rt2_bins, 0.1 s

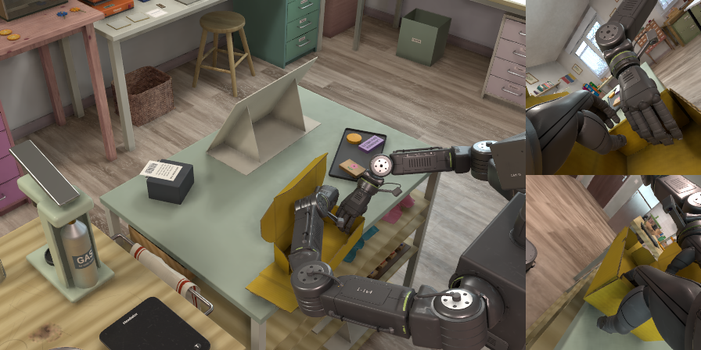R 539 -150 825, 10 7 -99, -2 100 7, 39, tips 12 14 105, 17 65 105, 3 65 105, -11 66 102, -23 68 92. L 593 -112 892, 16 -38 -91, -27 87 -41, 20, tips 13 -24 105, 18 -55 105, 3 -56 105, -10 -55 102, -23 -57 92. Base. Camera -111 968 2027, 52 -58 -62, -74 -68 1

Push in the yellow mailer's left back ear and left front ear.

0 128 128 134 128 129 131 66 128 128 128 128 128 128 128 128 128 128 129 128 128 128 128 123 143 129 135 129 139 96 128 133 128 128 123 128 128 124 128 128 123 128 128 124 128 128 128 128
